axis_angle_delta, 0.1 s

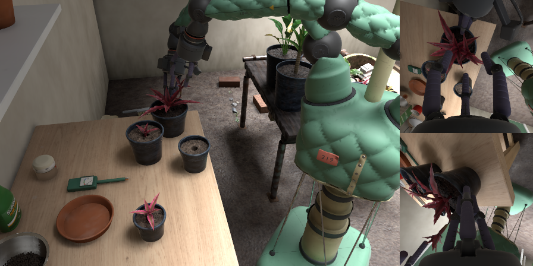R 286 -618 96, 54 18 -82, -58 -63 -51, 15. L 301 -535 218, 0 -32 -95, -100 9 -3, 62. Camera 1054 93 741, -63 -47 -61, -59 81 -1

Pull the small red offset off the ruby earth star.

right position: 0.0 0.0 -0.1; rotation: 0.67 -0.66 0.34 0.5; gripper: 1.1
left position: 0.1 -0.6 -1.7; rotation: -0.36 0.32 0.88 0.9
